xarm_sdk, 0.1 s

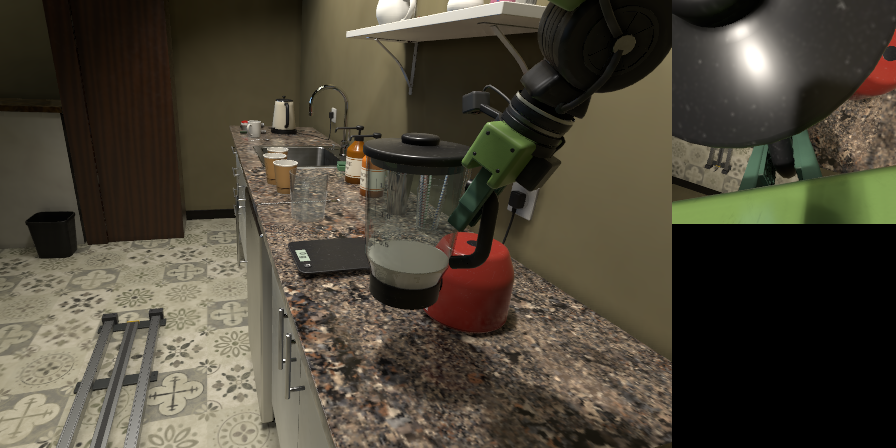R 735 -131 265, -9 39 -91, 97 24 0, 18. Base. Camera 355 -449 441, 49 79 -37, 86 -50 6
arm.set_servo_cartesian([734.6, -131.0, 264.9, 179.7, -23.9, 103.8])
arm.set_gripper_position(144)
base.move(0.0, 0.0, 0.0)

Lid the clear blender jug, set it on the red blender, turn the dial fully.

arm.set_servo_cartesian([738.9, -128.8, 285.8, 180.2, -25.2, 94.1])
arm.set_gripper_position(4)
base.move(0.0, 0.1, 0.0)
